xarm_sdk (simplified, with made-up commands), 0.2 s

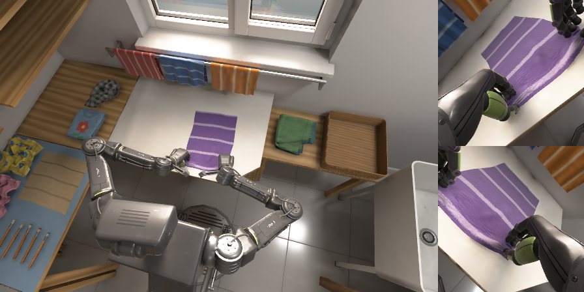R 411 -97 816, 0 1 -100, 97 26 0, 12, tips 15 33 125, 21 61 125, 4 59 125, -13 59 122, -28 61 109. L 388 102 815, -1 0 -100, -99 15 1, 17, tips 15 -30 124, 21 -63 125, 4 -61 125, -12 -58 122, -27 -62 109. Base. Camera 95 -231 1887, 36 16 -92, 25 -97 -7
right.set_servo_cartesian([410.7, -96.8, 815.8, 179.7, -0.6, 104.9])
right.set_gripper_position(108)
right.move_thumb(14.7, 32.9, 124.8)
right.move_index(21.1, 61.1, 125.4)
right.move_middle(3.7, 59.2, 125.1)
right.move_ring(-12.6, 58.5, 121.9)
right.move_little(-27.6, 61.2, 109.1)
left.set_servo_cartesian([387.8, 101.8, 815.1, 179.5, -0.2, -98.9])
left.set_gripper_position(150)
left.move_thumb(14.5, -30.1, 124.5)
left.move_index(20.6, -63.1, 124.8)
left.move_middle(4.0, -61.0, 124.9)
left.move_ring(-12.5, -57.6, 122.0)
left.move_little(-27.3, -62.5, 108.8)
base.move(0.0, 0.0, 0.0)

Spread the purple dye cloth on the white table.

right.set_servo_cartesian([414.1, -96.4, 814.0, 179.7, -0.5, 104.7])
right.set_gripper_position(20)
right.move_thumb(14.7, 39.0, 124.8)
right.move_index(21.1, 56.1, 125.4)
right.move_middle(3.7, 54.2, 125.2)
right.move_ring(-12.6, 52.5, 121.9)
right.move_little(-27.7, 56.2, 109.1)
left.set_servo_cartesian([391.3, 102.4, 813.3, 179.5, -0.2, -98.8])
left.set_gripper_position(81)
left.move_thumb(14.6, -34.4, 124.4)
left.move_index(20.6, -61.0, 125.3)
left.move_middle(4.0, -56.9, 125.9)
left.move_ring(-12.5, -51.5, 122.0)
left.move_little(-27.3, -58.5, 108.8)
base.move(0.1, -0.3, 0.0)
